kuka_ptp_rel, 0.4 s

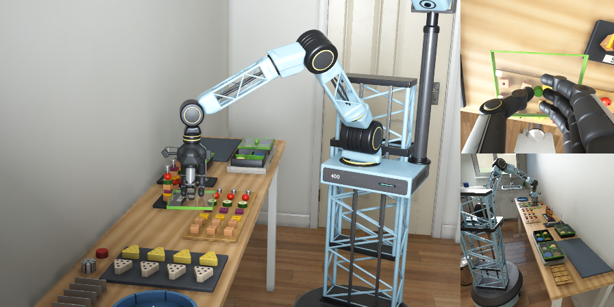R joints 6 41 -40 89 29 60 98, 679 -387 999, 1 0 -100, -88 -47 -1, 15, tips 0 -18 175, 30 15 177, 0 21 178, -30 15 177. Torso joints 477. Base. Camera 2299 716 1688, -83 -49 -27, -51 86 0

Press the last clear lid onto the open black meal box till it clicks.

PTP_REL {A1 -1.68, A2 -9.36, A3 -3.00, A4 16.34, A5 -2.49, A6 -7.47, A7 -4.13}
GRIP(0.5)
